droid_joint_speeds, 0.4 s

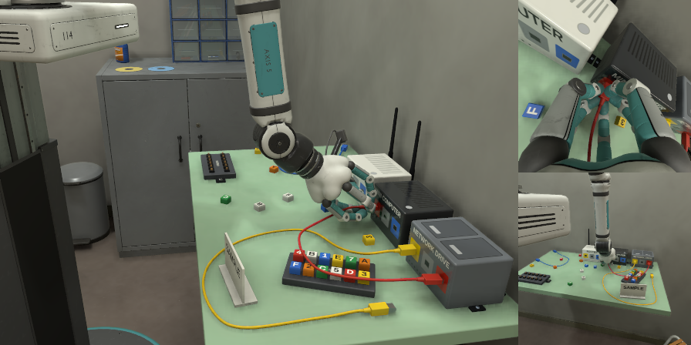R joints -6 73 99 -20 -43 112, 685 122 45, 72 31 -63, 19 -95 -24, 13, tips 0 -15 145, 12 -3 142, 8 12 145, -10 11 144, -15 -3 144. Torso joints 861. Base. Camera 658 -753 472, -20 90 -39, 97 23 1

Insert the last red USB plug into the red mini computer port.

[0.01, 0.00, 0.06, 0.00, -0.05, -0.02, 0.91, 0.000, -0.027, 0.013, 0.018, -0.004, 0.008, 0.022, 0.033, 0.023, -0.027, 0.027, 0.019, -0.039, -0.006, 0.020, 0.000, 0.001, 0.000, 0.001]
